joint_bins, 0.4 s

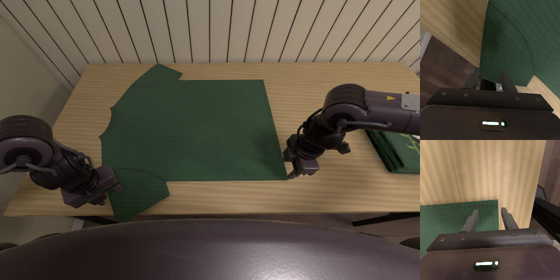R joints 111 64 -129 128 -69 -5 59, 353 -261 60, 0 0 -100, -100 -1 0, 51. L joints 102 89 -117 144 -81 -11 0, 259 294 73, 0 0 -100, 58 -81 0, 47. Torso joints 706. Base. Head 0 58. Camera 123 0 603, 53 0 -85, 0 -100 0

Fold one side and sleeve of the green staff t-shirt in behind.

127 127 128 127 128 128 128 107 119 128 122 124 137 118 104 109 128 128 128 128 128 128
